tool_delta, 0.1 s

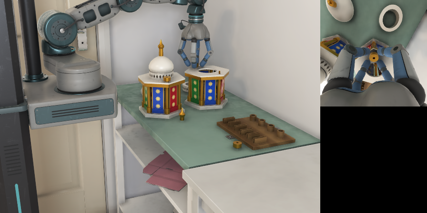R 136 389 1666, 0 100 0, 98 0 -20, 35, tips 0 -26 158, 27 0 157, 0 27 157, -27 0 157. Base. Camera 1304, 0 33 95, 100 1 0

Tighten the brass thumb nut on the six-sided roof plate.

R500500500500500500491t500505500i496500501m500496501r504500501 B500500500
